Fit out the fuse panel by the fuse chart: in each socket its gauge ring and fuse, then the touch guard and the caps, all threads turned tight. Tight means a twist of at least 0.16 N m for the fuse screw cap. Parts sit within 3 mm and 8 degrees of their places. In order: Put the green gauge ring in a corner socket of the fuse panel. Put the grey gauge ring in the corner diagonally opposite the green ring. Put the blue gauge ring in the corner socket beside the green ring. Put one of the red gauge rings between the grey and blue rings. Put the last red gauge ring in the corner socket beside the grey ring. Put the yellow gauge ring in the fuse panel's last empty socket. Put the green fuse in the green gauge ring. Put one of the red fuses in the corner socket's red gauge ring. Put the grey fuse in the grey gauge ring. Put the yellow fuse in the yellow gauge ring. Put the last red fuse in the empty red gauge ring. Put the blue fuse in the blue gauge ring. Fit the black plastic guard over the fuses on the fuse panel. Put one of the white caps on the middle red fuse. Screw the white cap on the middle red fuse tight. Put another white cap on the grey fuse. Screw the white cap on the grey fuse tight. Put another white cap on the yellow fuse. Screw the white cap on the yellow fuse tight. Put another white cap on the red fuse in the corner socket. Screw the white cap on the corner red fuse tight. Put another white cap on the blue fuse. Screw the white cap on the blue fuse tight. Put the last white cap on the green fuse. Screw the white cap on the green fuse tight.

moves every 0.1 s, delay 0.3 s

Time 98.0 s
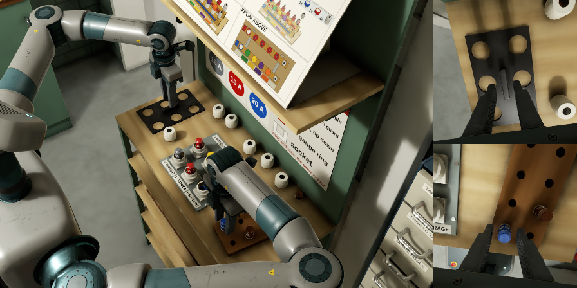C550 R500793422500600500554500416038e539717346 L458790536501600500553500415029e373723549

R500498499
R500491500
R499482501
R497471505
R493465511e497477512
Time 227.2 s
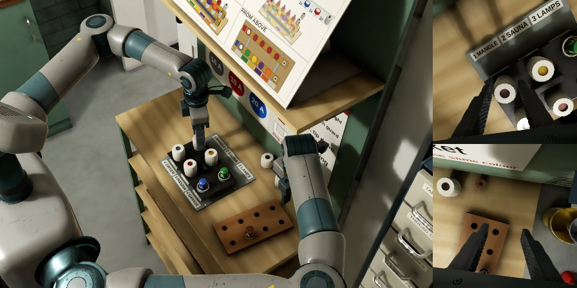C550 R546781425507600505554500416056e538713337 L482787491500600500517500401047e411723538

L499499499500449500500
L499498499500436500500e502497499
L499498500500432500500
L499498500500430500500
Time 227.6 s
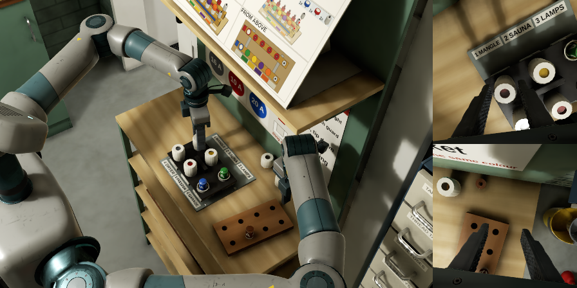C550 R546781425507600505554500416056e538713337 L482787491500600500528500404047e411723538

L499499500499430500500e501497499
L499498500499430499500
L499498500500430499500
L498498499500430500500
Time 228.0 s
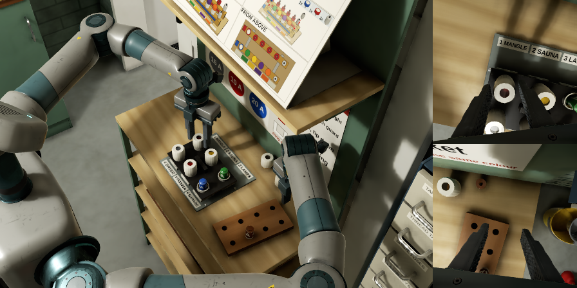C550 R546781425507600505554500416056e538713337 L482786491500600500588500452047e412722538

L498499499500430500500
L499499500500430500500e500496500
L499499500500430499500
L499499500500430499500
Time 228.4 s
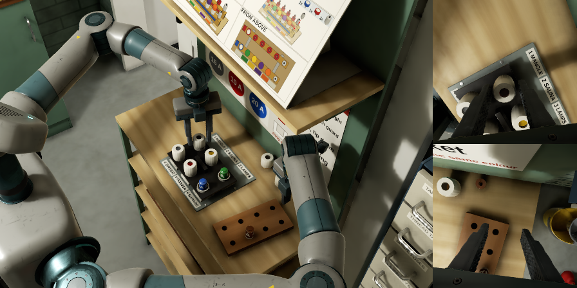C550 R546781425507600505554500416056e538713337 L482786491500600500591500542047e412720538

L499499499500430499500
L499499500499430500500e501496499
L499499500499430500500
L499499500500430500500
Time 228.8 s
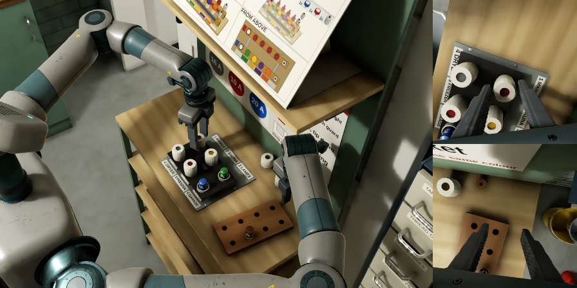C550 R546781425507600505554500416056e538713337 L482786491500600500540500592047e411719538

L499500499500430500500
L499499499500430500500
L499499499500430499500e502495498
L499499500500430500500
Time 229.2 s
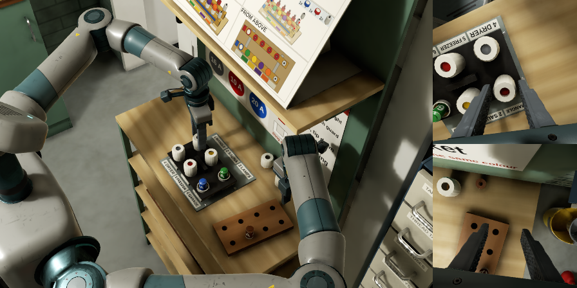C550 R546781425507600505554500416056e538713337 L482786491500600500449500586047e411717537

L499499500500429500500
L498499500500429500500
L499499500500438500500
L499499500500460500500
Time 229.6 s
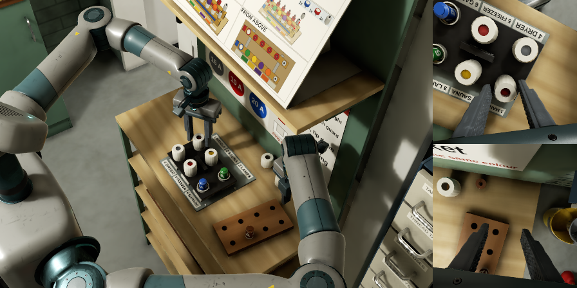C550 R546781425507600505554500416056e538713337 L483786490500600500405500531047e411716537

hold
hold
L499499499
hold
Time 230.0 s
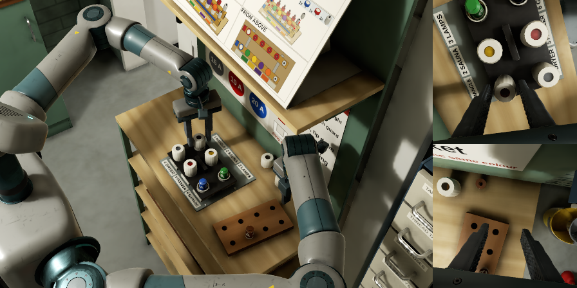C550 R546781425507600505554500416056e538713337 L482786491500600500410500457047e411715537

L499499499500500499460
L499499500500500499460
L499499500500500500490
L499499500500500500490
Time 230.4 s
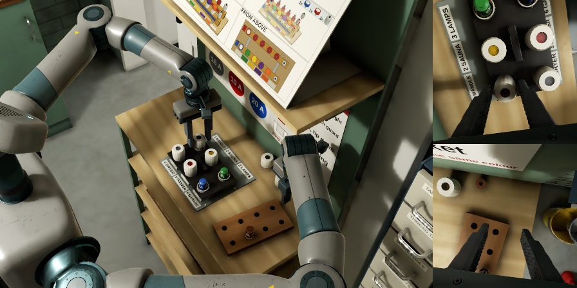C550 R546781425507600505554500416056e538713337 L482786491500600500411500455047e411715537

L499499500500501500490
L499499500500519500500e500498500
L499499500500541500500
L499499500500560500500
L499499500500567500500
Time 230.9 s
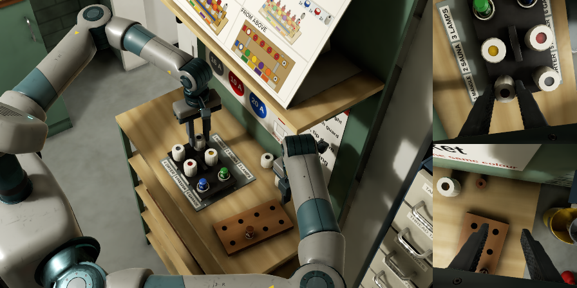C550 R546781425507600505554500416056e538713337 L482786490500600500410500455036e411715537

L499499500500569500500
L499499500500570500500
L499499500500570500500e501504500
L500499500500570500500
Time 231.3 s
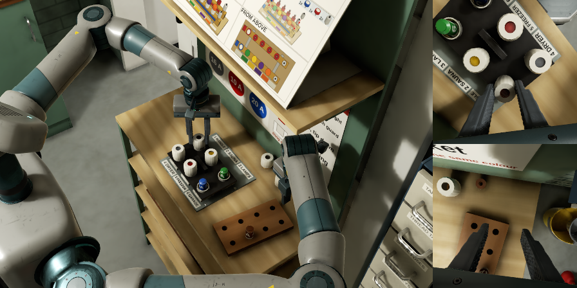C550 R546781425507600505554500416056e538713337 L482786490500600500401500512036e411715537

L500500500500570500500
L500500500500571500500
L500500500500571500500
L500500500500570499500
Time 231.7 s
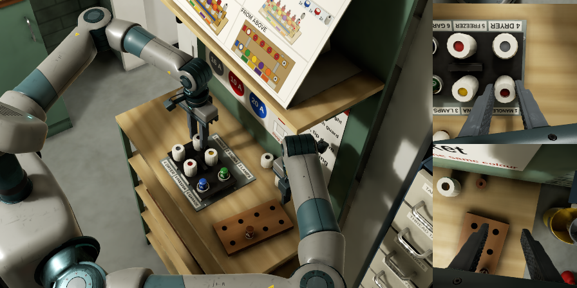C550 R546781425507600505554500416056e538713337 L482786490500600500442500581036e411717537

L500500500500570499500e502503499
L500500499500570499500
L500500499500570500500
L500500499500570499500
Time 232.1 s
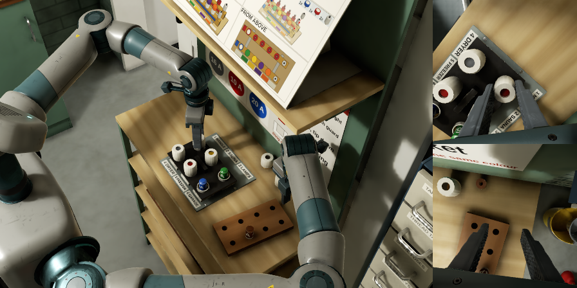C550 R546781425507600505554500416056e538713337 L482786491500600500532500595036e411720538

L500500499500570499500
L500500499500571499500
L500500499500571500500e501503500
L499500499500570500500
